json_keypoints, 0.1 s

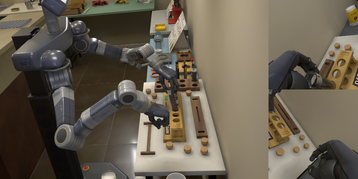R 512 -381 217, 0 0 -100, 91 40 0, 0, tips 17 47 121, 21 73 125, 5 33 83, -10 40 66, -21 39 59. L 570 -66 192, 17 -14 -98, -76 61 -22, 24, tips 15 -25 124, 25 -63 126, 6 -65 125, -10 -43 56, -22 -42 51. Base. Camera 553 -1297 929, -11 86 -50, 99 7 -11
{"right": {"points": [511.3, -380.7, 337.1, 502.5, -384.7, 217.1, 520.7, -376.6, 217.1], "thumb": [17.2, 47.4, 121.4], "index": [21.3, 72.8, 125.4], "middle": [4.9, 32.8, 82.8], "ring": [-9.6, 40.3, 65.9], "little": [-21.1, 38.9, 59.4]}, "left": {"points": [550.2, -49.4, 309.4, 553.6, -53.0, 187.5, 587.2, -79.9, 197.2], "thumb": [14.8, -25.2, 124.4], "index": [24.8, -63.3, 126.1], "middle": [5.5, -65.5, 125.4], "ring": [-10.1, -42.8, 55.6], "little": [-21.9, -41.7, 50.9]}, "base": [0.0, 0.0, 0.000]}

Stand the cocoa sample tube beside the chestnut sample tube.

{"right": {"points": [511.2, -380.8, 337.1, 502.1, -384.9, 217.0, 520.9, -376.6, 217.1], "thumb": [15.1, 47.9, 120.5], "index": [21.2, 72.6, 125.4], "middle": [5.3, 32.9, 82.5], "ring": [-9.6, 40.5, 65.9], "little": [-20.9, 38.8, 59.4]}, "left": {"points": [556.4, -54.7, 305.5, 561.9, -59.8, 184.8, 584.4, -77.8, 190.2], "thumb": [16.5, -38.2, 121.4], "index": [23.3, -55.6, 124.0], "middle": [5.5, -60.7, 123.9], "ring": [-10.6, -42.2, 56.1], "little": [-21.5, -41.7, 50.9]}}
